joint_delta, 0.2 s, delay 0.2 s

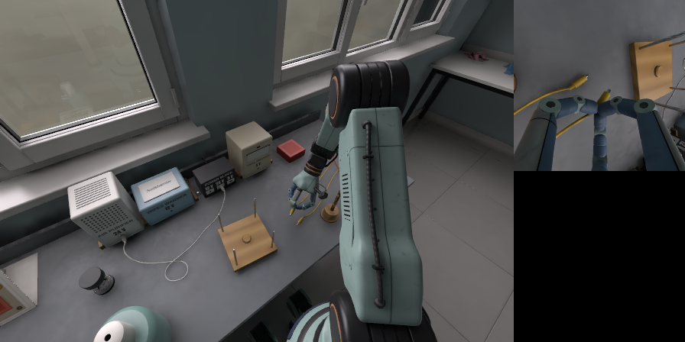R joints 40 38 104 28 60 -105, 314 -193 52, -13 51 -85, 73 63 26, 2, tips 0 -11 132, 5 3 130, -8 6 133. Torso joints 212. Base. Camera 41 165 720, 56 -39 -74, -57 -82 0

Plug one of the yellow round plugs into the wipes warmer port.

R501475504494519510498t500502499i499500500m504497498 B500500500
